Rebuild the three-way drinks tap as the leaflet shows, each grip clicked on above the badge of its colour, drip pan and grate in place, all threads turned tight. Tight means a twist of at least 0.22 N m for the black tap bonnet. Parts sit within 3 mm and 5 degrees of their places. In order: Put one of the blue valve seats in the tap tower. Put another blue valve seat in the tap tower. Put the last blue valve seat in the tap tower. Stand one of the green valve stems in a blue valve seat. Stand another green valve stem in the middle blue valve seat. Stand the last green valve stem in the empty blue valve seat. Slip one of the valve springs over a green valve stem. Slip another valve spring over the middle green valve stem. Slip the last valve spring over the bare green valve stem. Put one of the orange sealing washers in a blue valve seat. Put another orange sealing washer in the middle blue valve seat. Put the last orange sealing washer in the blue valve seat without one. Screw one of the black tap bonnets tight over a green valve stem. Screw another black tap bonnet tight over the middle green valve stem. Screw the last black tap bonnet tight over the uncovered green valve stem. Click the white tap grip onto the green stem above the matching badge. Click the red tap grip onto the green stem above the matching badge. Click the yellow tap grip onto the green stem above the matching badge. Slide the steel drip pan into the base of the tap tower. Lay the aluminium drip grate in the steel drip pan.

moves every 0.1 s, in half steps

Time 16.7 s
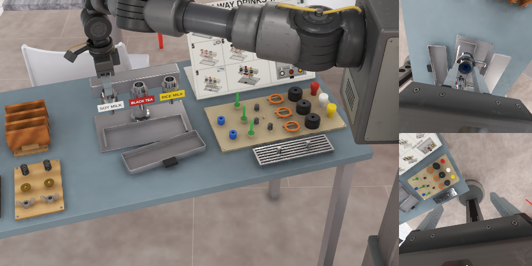C542 R618672575500600500600500500110e665571537 L428735560500600500475500597032e464645514

L508492501
L523480505
L551480511
Re500502500 L581490515e491486477
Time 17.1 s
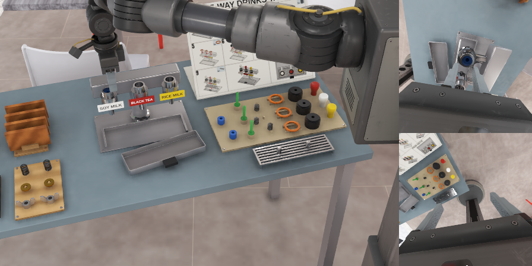C542 R618672575500600500600500500110e665571537 L433733561500600501475500597032e462643511

L600498520
L608500523
L608500523
L608502523
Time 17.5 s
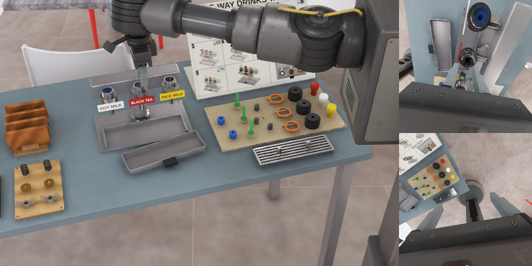C542 R618672575500600500600500500110e665571537 L456732566499600501475499597032e462642509

L606502523
L608502523e513494534
L604512521e518494543
L602528519
